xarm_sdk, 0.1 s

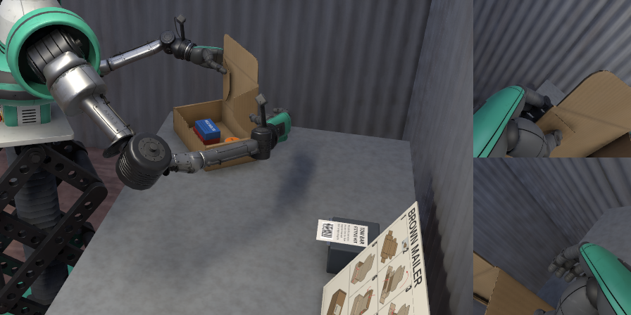R 578 -184 948, 5 97 -25, 100 -5 0, 55, tips 15 11 124, 21 82 125, 4 82 126, -13 82 121, -27 84 109. L 573 58 978, 4 -96 -26, -100 -4 0, 2, tips 17 -41 121, 26 -58 124, 4 -60 124, -12 -61 121, -27 -62 109. Base. Camera -170 -1472 1727, 39 75 -53, 90 -44 4
right.set_servo_cartesian([577.7, -184.4, 947.7, 180.0, -75.3, 87.3])
right.set_gripper_position(491)
right.move_thumb(15.2, 11.3, 124.2)
right.move_index(20.7, 81.8, 125.1)
right.move_middle(4.3, 81.8, 125.6)
right.move_ring(-12.9, 81.5, 121.4)
right.move_little(-27.4, 83.8, 109.0)
left.set_servo_cartesian([572.7, 57.9, 977.9, 179.7, -74.7, -87.3])
left.set_gripper_position(19)
left.move_thumb(16.6, -41.4, 121.5)
left.move_index(26.1, -57.6, 124.2)
left.move_middle(4.3, -59.5, 123.9)
left.move_ring(-12.0, -60.6, 121.3)
left.move_little(-27.3, -61.7, 109.3)
base.move(0.0, 0.0, 0.0)

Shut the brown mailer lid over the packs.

right.set_servo_cartesian([604.8, -199.1, 968.7, 184.3, -69.4, 90.2])
right.set_gripper_position(530)
right.move_thumb(15.3, 9.4, 124.2)
right.move_index(21.0, 84.7, 125.1)
right.move_middle(4.3, 84.1, 125.6)
right.move_ring(-12.9, 85.0, 121.5)
right.move_little(-27.4, 85.8, 108.9)
left.set_servo_cartesian([572.3, 57.3, 978.7, 179.5, -74.7, -87.1])
left.set_gripper_position(0)
left.move_thumb(19.6, -69.4, 106.5)
left.move_index(20.2, -40.6, 116.2)
left.move_middle(4.3, -52.5, 120.9)
left.move_ring(-11.7, -56.0, 119.6)
left.move_little(-27.3, -59.8, 109.0)
base.move(-0.1, -0.1, 0.0)
